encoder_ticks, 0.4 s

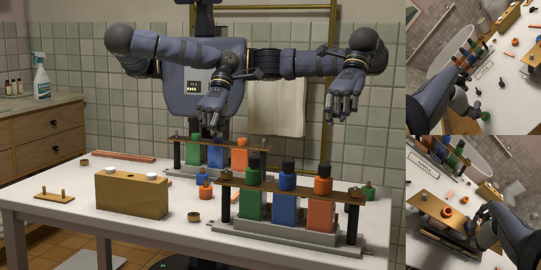R joints 107 -2 -99 107 72 -98 123, 430 85 974, 0 -1 -100, 96 -27 1, 10, tips 17 29 106, 18 63 108, 6 45 62, -10 43 56, -22 42 51. L joints 105 78 -91 98 101 -66 -10, 530 390 1042, 0 0 -100, -87 50 0, 36, tips 15 -12 112, 15 -82 113, 6 -43 74, -10 -40 66, -21 -39 60. Torso joints 644. Base. Camera 1655 211 1277, -96 -13 -24, -13 99 0
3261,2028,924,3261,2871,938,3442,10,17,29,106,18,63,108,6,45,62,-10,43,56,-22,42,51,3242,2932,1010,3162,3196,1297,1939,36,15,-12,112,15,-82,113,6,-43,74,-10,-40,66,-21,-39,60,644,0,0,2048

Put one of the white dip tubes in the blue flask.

3260,2028,923,3261,2871,938,3442,18,16,22,107,16,71,108,6,45,63,-11,42,57,-22,42,50,3241,2931,1010,3162,3196,1297,1939,36,15,-12,112,15,-82,112,6,-44,73,-10,-40,66,-21,-39,60,643,0,0,2048
